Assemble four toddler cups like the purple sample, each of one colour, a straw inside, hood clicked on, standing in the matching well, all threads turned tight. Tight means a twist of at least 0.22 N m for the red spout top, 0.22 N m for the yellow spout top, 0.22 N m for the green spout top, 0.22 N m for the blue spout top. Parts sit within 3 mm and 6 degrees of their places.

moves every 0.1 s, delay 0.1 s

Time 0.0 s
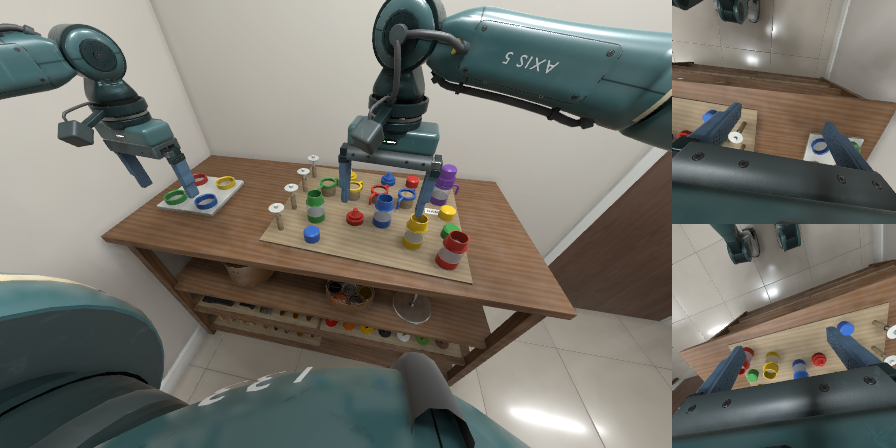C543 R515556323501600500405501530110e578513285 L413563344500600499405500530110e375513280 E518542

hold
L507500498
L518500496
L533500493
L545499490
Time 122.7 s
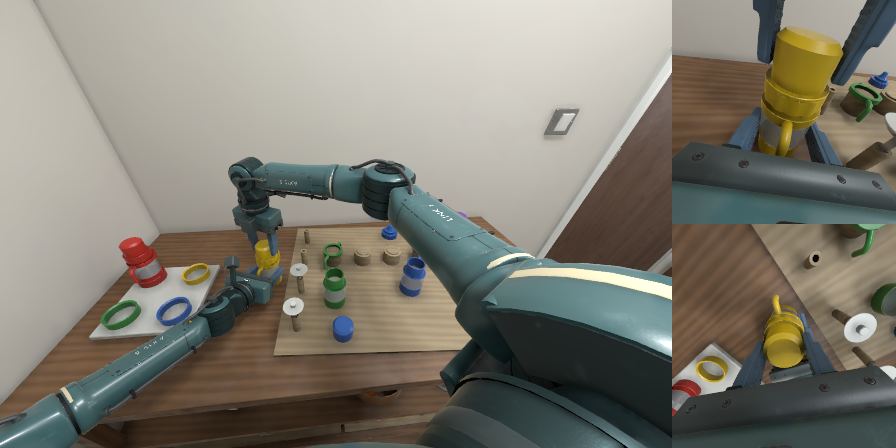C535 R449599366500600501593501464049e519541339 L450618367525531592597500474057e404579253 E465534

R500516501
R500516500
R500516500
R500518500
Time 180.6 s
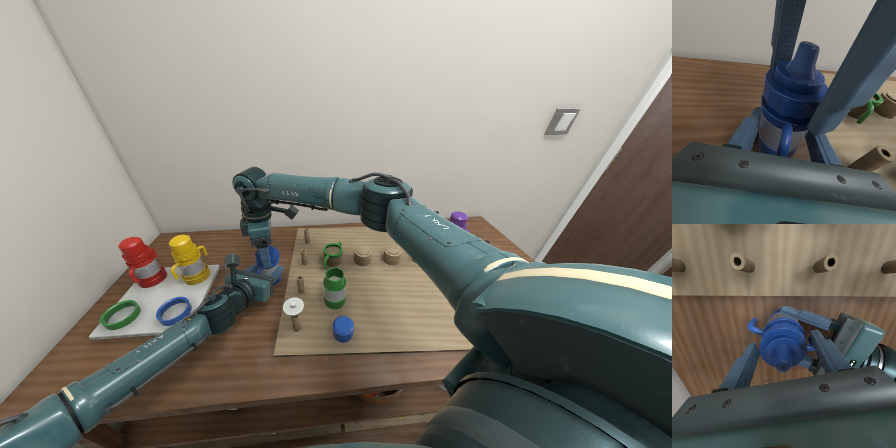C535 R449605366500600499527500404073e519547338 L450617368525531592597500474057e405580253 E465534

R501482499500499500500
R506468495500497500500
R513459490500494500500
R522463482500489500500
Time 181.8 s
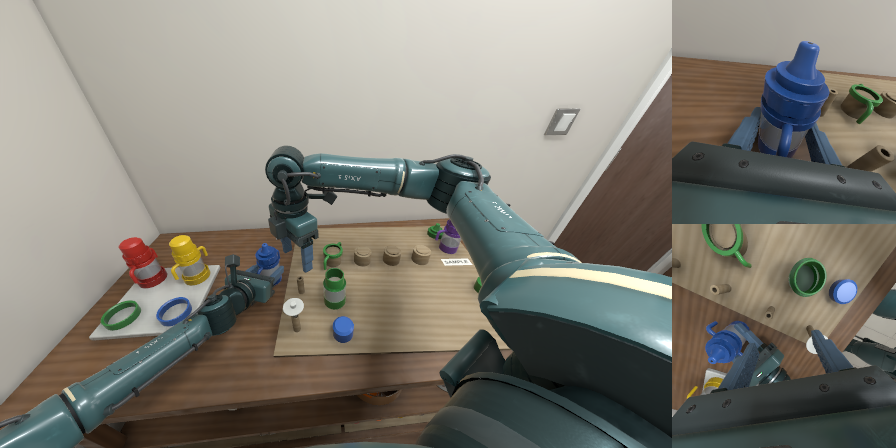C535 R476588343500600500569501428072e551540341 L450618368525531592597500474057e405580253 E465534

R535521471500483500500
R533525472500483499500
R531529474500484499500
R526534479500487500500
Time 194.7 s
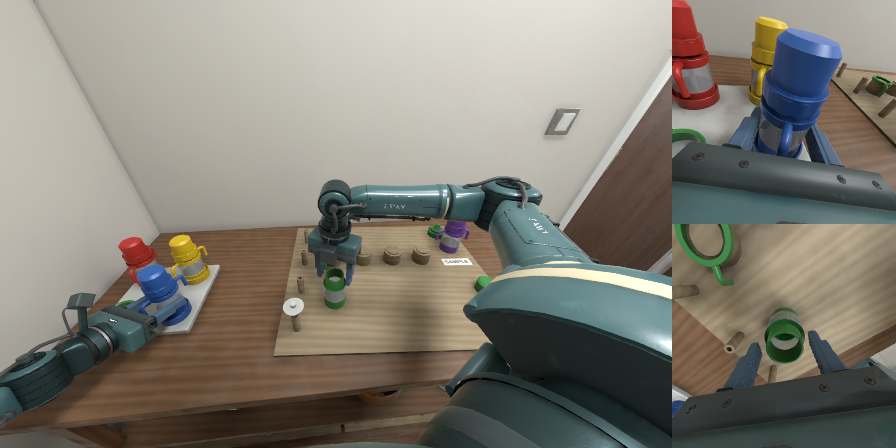C535 R496604345499600499593500463064e570547335 L398612337526531592596500473057e376569216 E465534

R500504500 L500505500
L500505500
R500500500
hold
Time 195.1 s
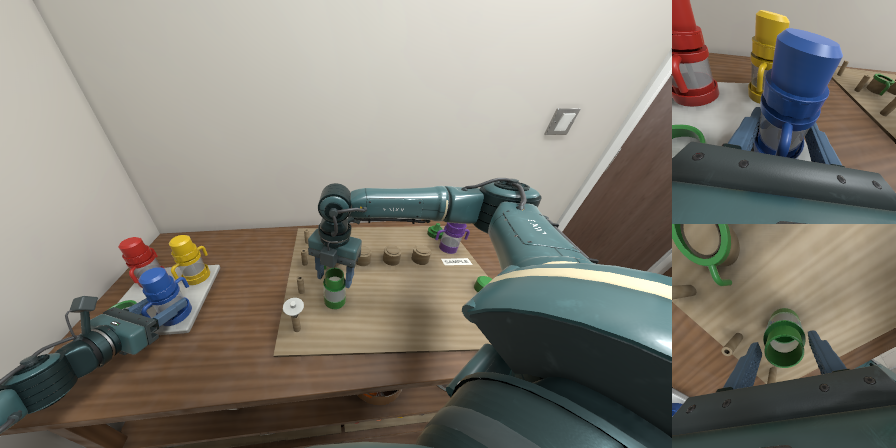C535 R496606345499600499593500463064e570548335 L398614337526530592596500473057e376571217 E465534

hold
R500500500500500499460 L500502500499500500531
R500500500500500499460
R500500500500500500460
R500499500500500500460
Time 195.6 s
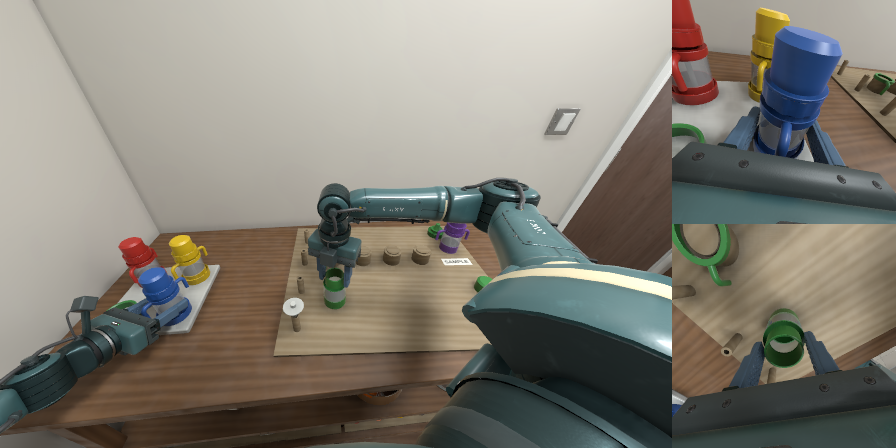C535 R496606345500600499593500463050e570548335 L398614337526531592596500473067e376570217 E465534

R500500500500500500490 L500499500
R500500500500500500490 L500498500
R500500500500500500490 L500491500
L501480500
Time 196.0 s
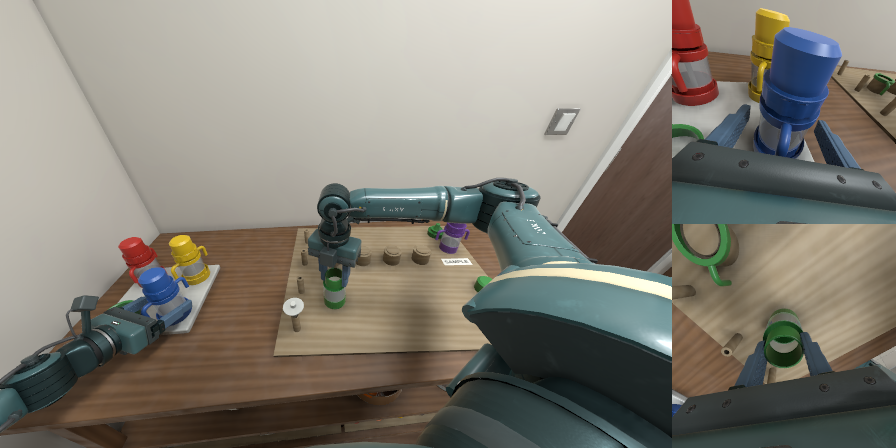C535 R496606345500600499593500463045e570548335 L398614337526531592596500473088e376570217 E465534

L503464501
L505452503
L510447506
L517450510
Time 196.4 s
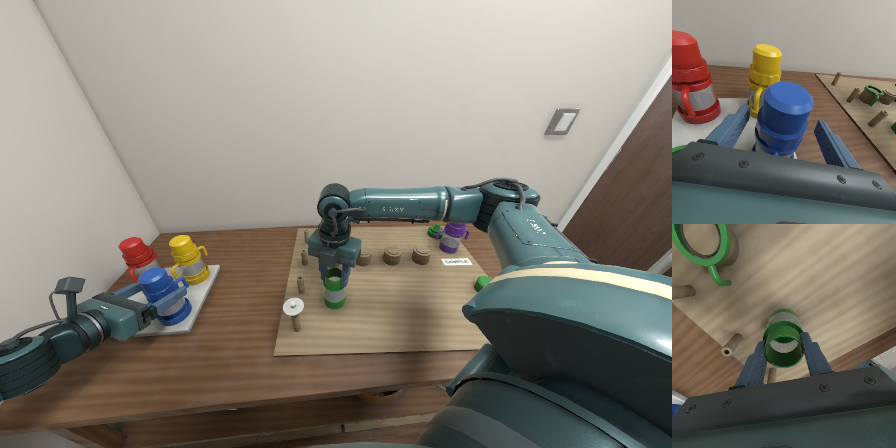C535 R496606345500600499593500463045e570548335 L399600337526531592596500473088e373558217 E465534

L529464517
R500498500 L539480523e509488529
R500491501 L545496527e514504535
R498482501 L546507528e518510538
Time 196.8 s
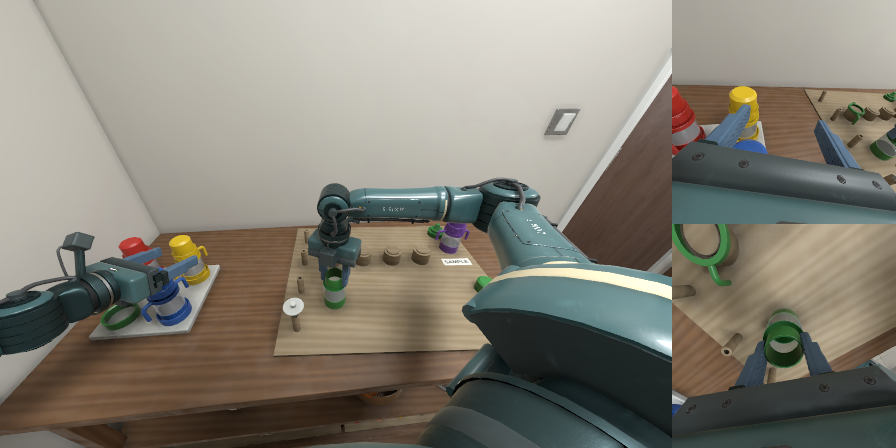C535 R496606345500600499593500463045e570548335 L411584344526531592596500473088e373544226 E465534

R492470503 L546512528e522515539
R486462506 L546515528500499500500e525519537
R476462510 L543520526e528523535
R468469514 L540527524e530526531
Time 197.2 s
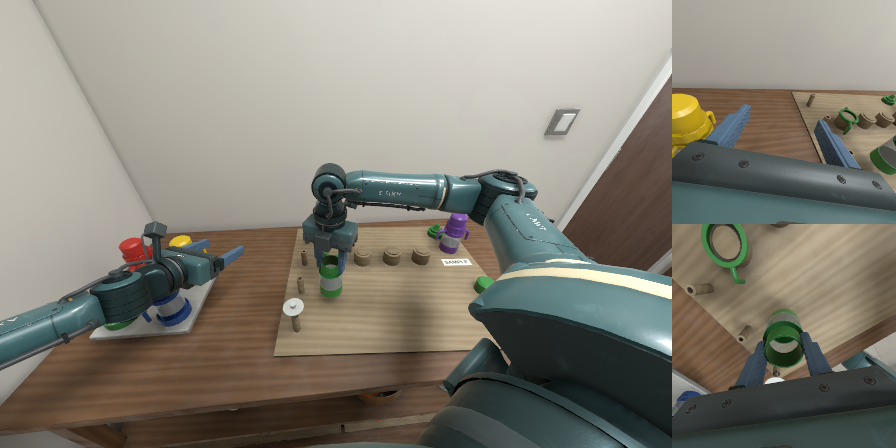C535 R493594347500600499593500463045e567544337 L431589357525531592596500474088e383550243 E465534

R462477516 L535535521
R459483518e458488507 L528542517
R457488519 L519546512500499500500
R456494519 L510544507
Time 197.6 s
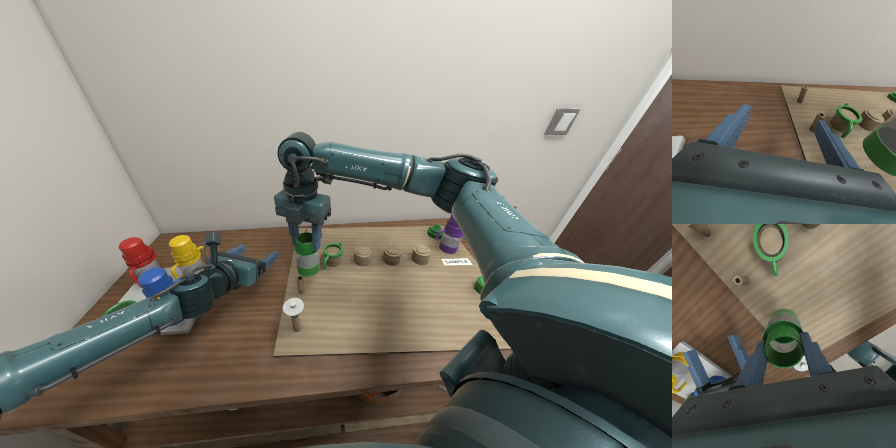C535 R477582353500600499593499463045e549539341 L447603366525531592596500474088e396563254 E465534

R456502519 L505534503
R458511518 L502523500
R464523516 L500511500
R471534513
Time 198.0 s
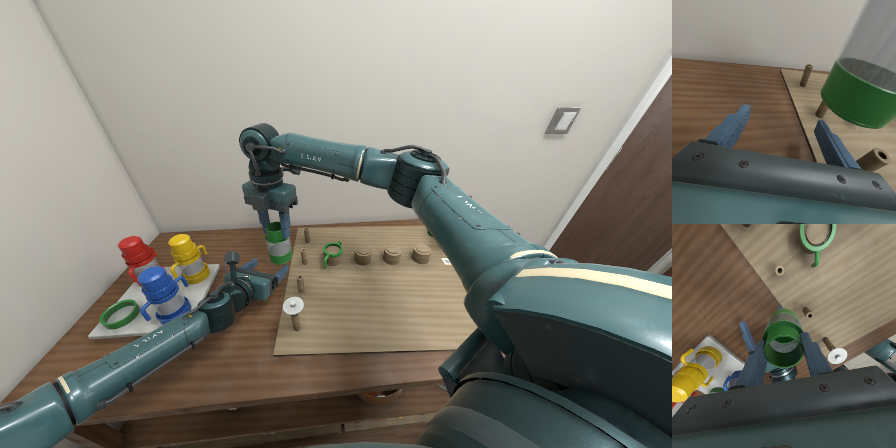C535 R458582362501600499593499463045e529537341 L450617368524531592597500475088e404576254 E465534

R481540509
R490540506
R496531503
R499520501
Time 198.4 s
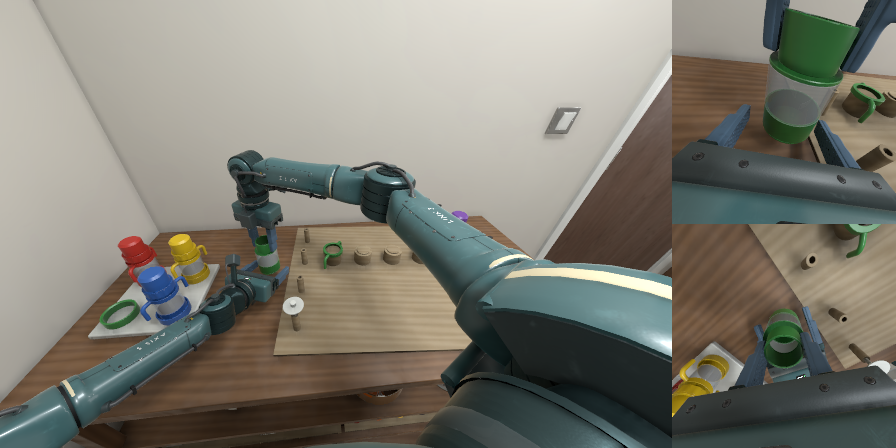C535 R449597366500600499593499463045e518544338 L450618368524531592597500475088e405577254 E465534

R500509500
hold
hold
R500503499
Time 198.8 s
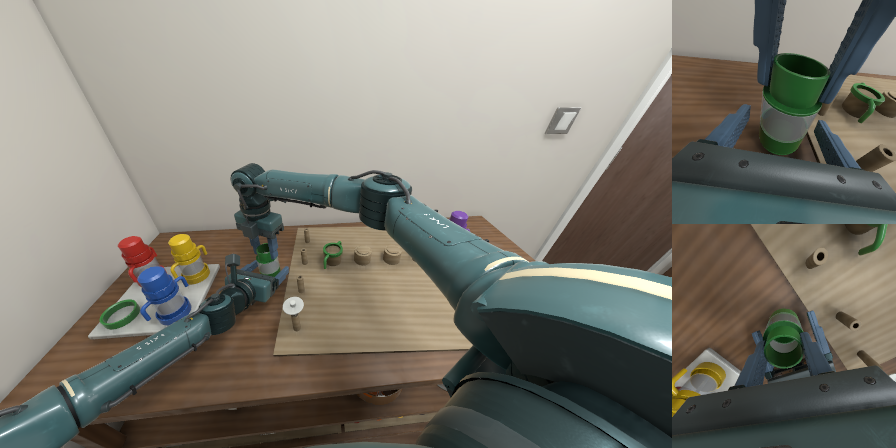C535 R449603366500600500593500463045e518546338 L450618368524531592597500475088e405577254 E465534

R500507499
R500509500
R500508500
R500507500
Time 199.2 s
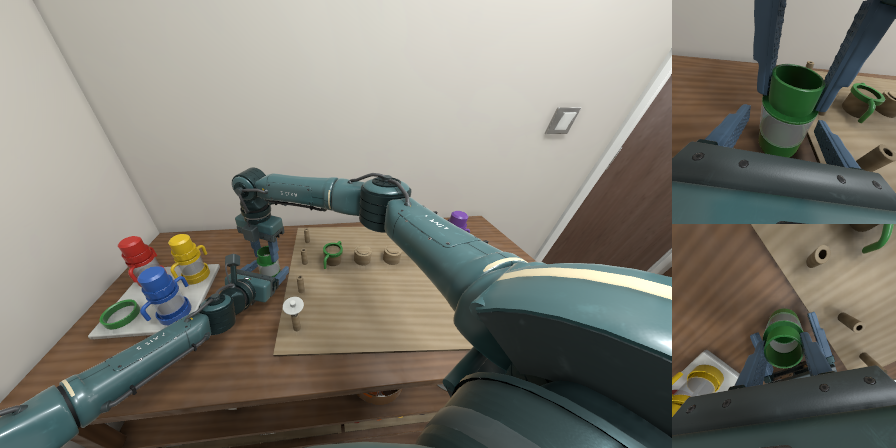C535 R449606366500600500593500463045e518547338 L450618368524531592597500475088e405577254 E465534

R501505500
R500503500
R500501500
hold
hold
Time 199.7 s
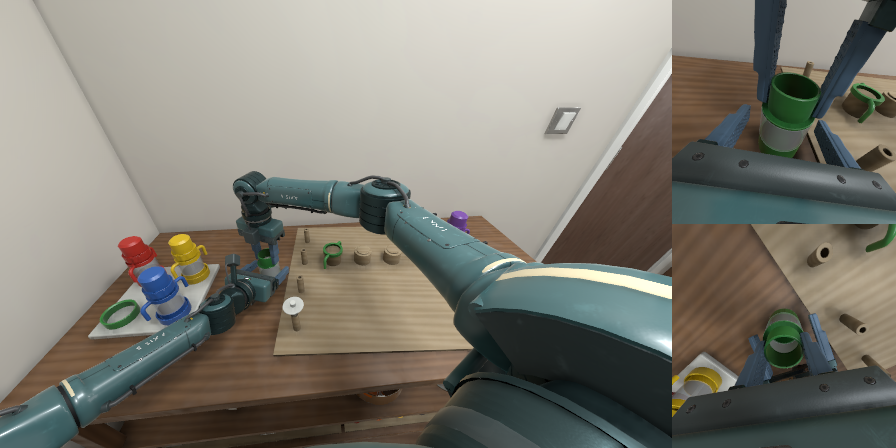C535 R449607366500600500593500463045e518548338 L450618368524531592597500475088e404577254 E465534

R500500500500500500537 L500500500500500500460
L500500500500500500460
L500500500500500500460
L500500500500500500460
R500499500 L500500500500500500460
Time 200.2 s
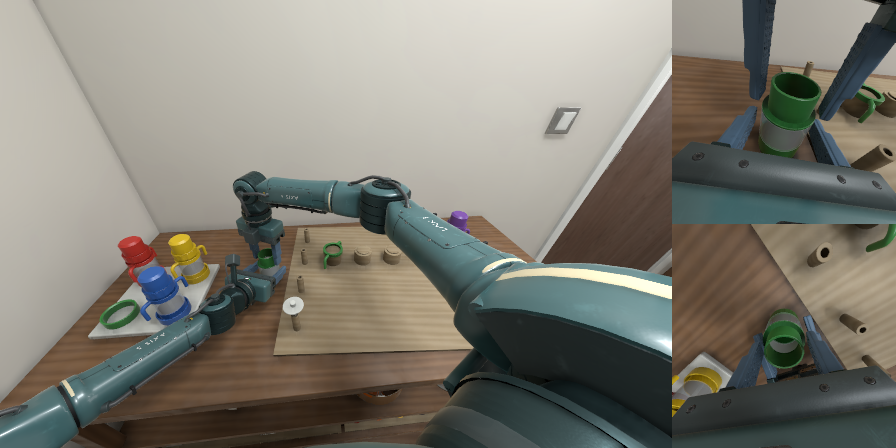C535 R449607366500600500593500463064e518548338 L450618368524531592597500475066e405577254 E465534

R500498500 L500500500500500500460
R501491500 L500500500500500500490
R504483501 L500500500500500500490
R514475505 L500500500500500500490
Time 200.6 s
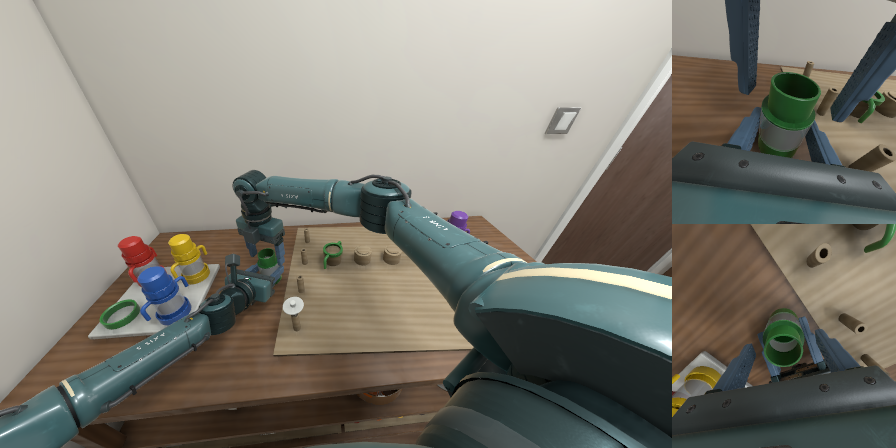C535 R449606366500600500593500463082e518548338 L450618368524531592597500475057e405577254 E465534

R526472510
R537481515
R544493517
R547503518
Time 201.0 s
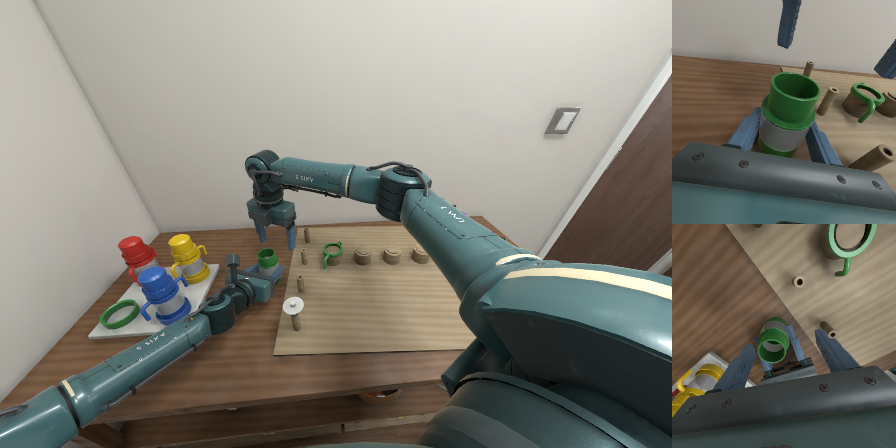C535 R459596370500600500593500463082e528543341 L450618368524531592597500475057e405577254 E465534

R547508518500499500500
R545512517
R544515517
R541519515
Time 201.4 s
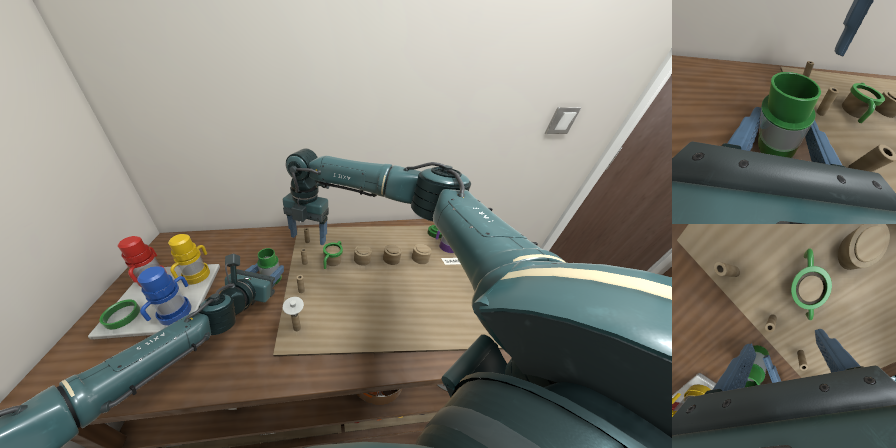C535 R479598377500600500593500464082e545544341 L450618368524531592597500475057e404577254 E465534

R534521513
R521519508
R510514504
R503508501
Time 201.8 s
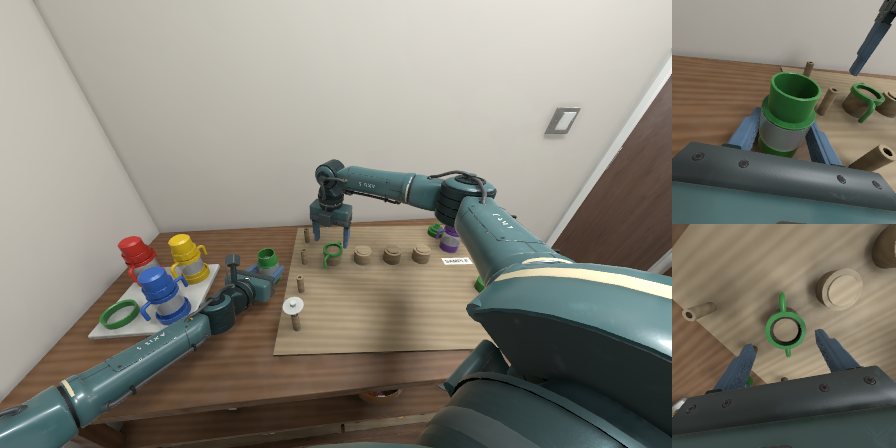C535 R493607383500600500593500464082e555548340 L450618368524531592597500475057e404577254 E465534

hold
hold
hold
R499506500
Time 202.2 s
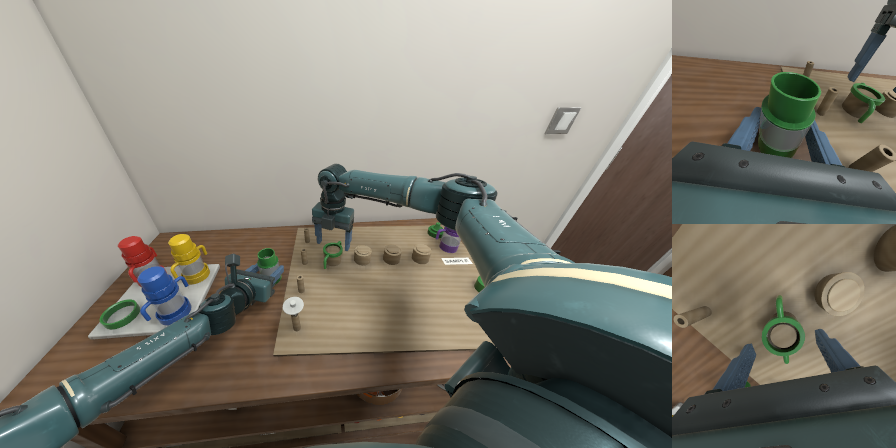C535 R494609383500600500593500464082e555548340 L450618368524531592597500475057e405577254 E465534

R499512501
R500514501
R500511500
R500506500
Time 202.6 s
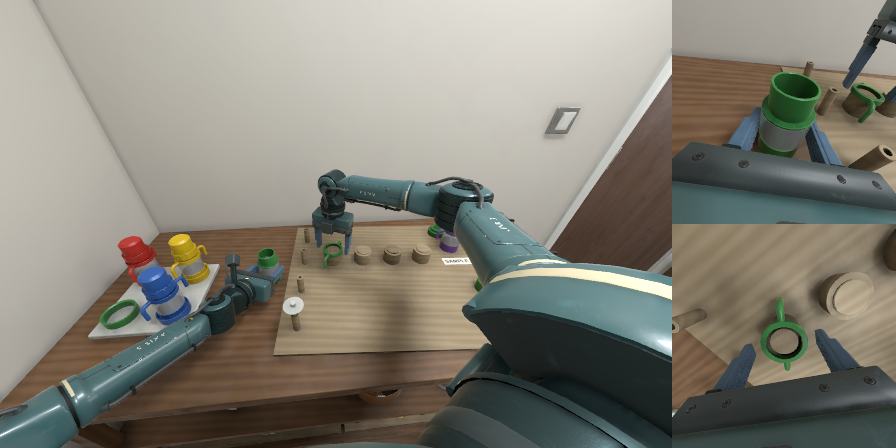C535 R494613383500600500593500464082e555550340 L450618368524531592597500475057e405577254 E465534

R500502500
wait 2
R500500500500500500460
R500500500500500500460
R500500500500500500460
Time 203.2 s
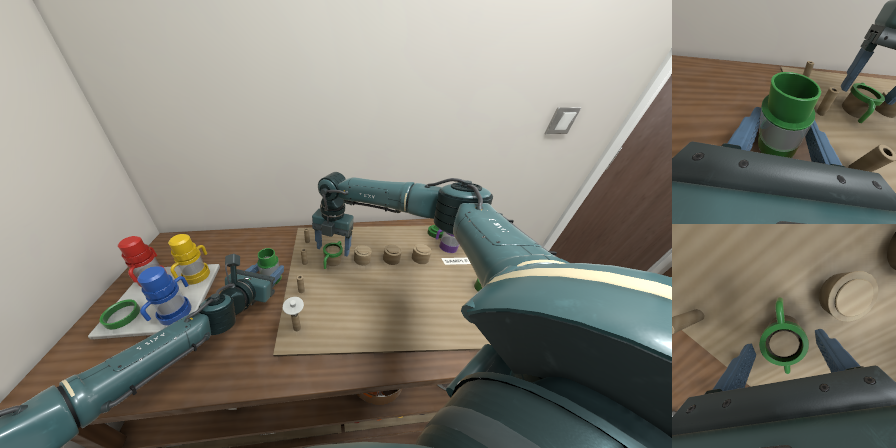C535 R494614383500600500593500464082e555551340 L450618368524531592597500475057e405577254 E465534

R500500500500500500460
R500500500500500500460
R500500500500500500490
R500499500500500500490
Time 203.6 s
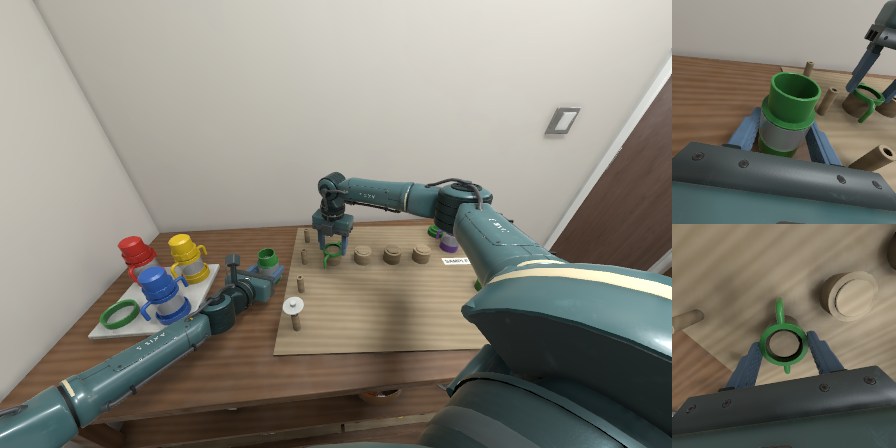C535 R494614383500600500593500464061e555551340 L450618368524531592597500475057e405577254 E465534

R500491500500500500490
R498481499
R490470496500499500500
R481463493500498500500e489484503
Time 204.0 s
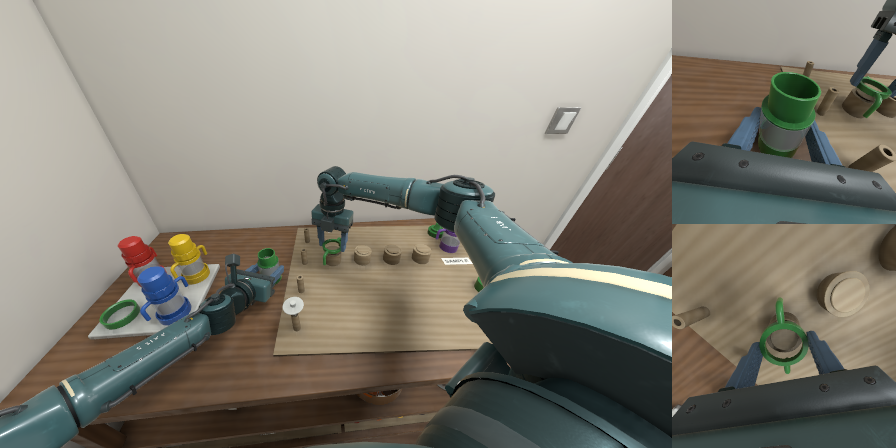C535 R493609383500600500593500464061e555549340 L450618368524531592597500475057e404577254 E465534

R471464489500497499500e479484504
R465470486500496499500e473487504
R460476485500496500500e470489503
R458478485500496501500
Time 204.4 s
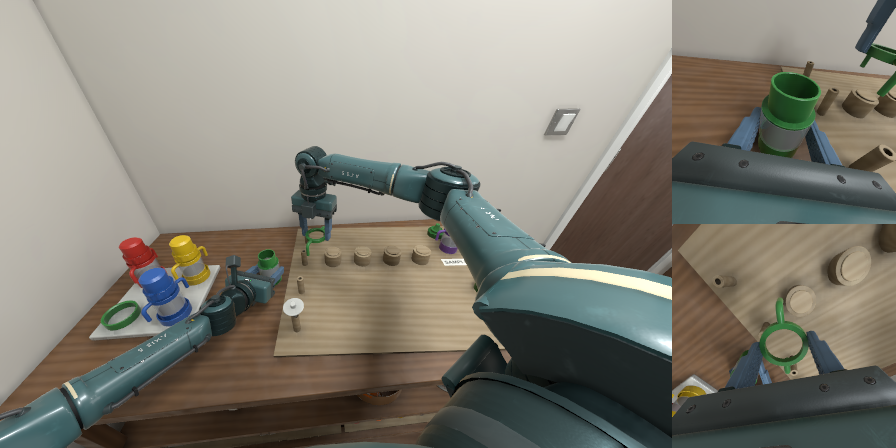C535 R480595378501600500595499469061e547544341 L450619368524531592597500475057e405578254 E465534

R457481484500495500500
R456485483500495500500
R456494483500495500500
R458505484500496500500
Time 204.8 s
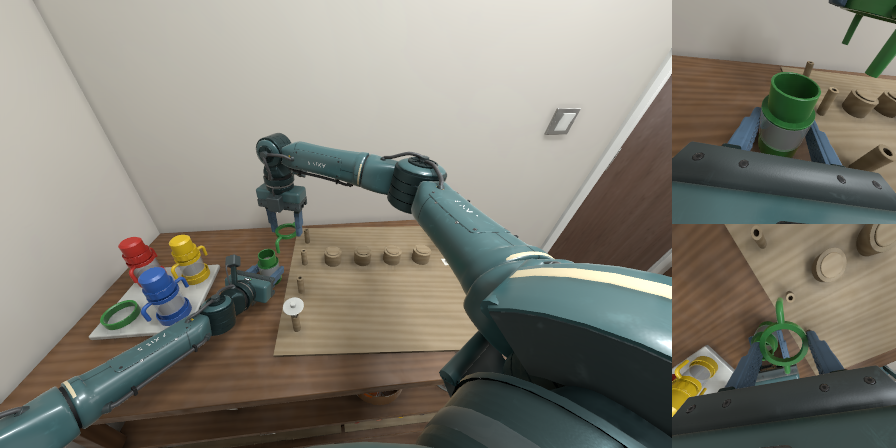C535 R461587371501600500597499475061e531540341 L450618368524531592597500475057e405577254 E465534

R467520487500497500500
R479530492500498501500
R490527497500499501500
R497518499
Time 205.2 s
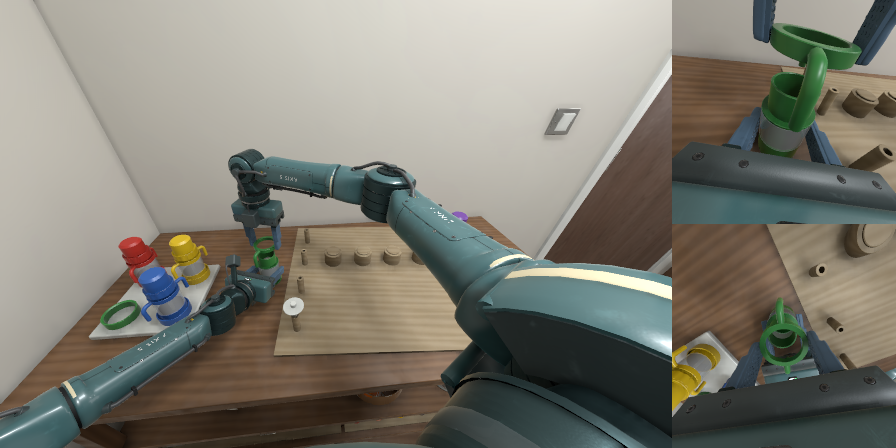C535 R449596366500600500598500480061e519543339 L450618368524531592597500475057e405577254 E465534

R499509500
R500503500
hold
hold
hold
